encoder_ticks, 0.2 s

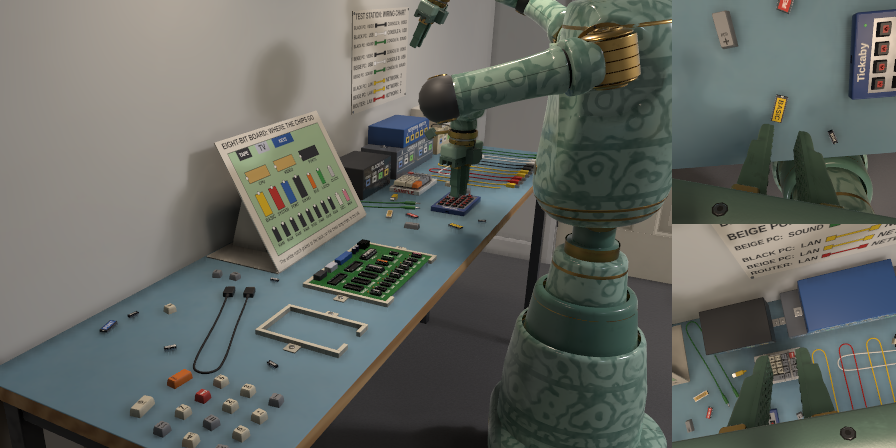R joints 138 66 -109 110 -125 108 -158, 487 -370 416, 40 -12 -91, -27 -96 1, 22. L joints 83 14 -104 113 99 -95 98, 327 7 96, 1 -1 -100, -55 -83 0, 20. Torso joints 344. Base. Camera 275 1586 574, 21 -92 -34, -97 -22 0
3613,2804,805,3303,627,3280,249,22,2992,2208,865,3339,3173,965,3165,20,344,0,0,2048

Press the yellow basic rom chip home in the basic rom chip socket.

3613,2804,805,3303,627,3280,249,21,2963,2210,854,3321,3137,979,3149,25,344,0,0,2048
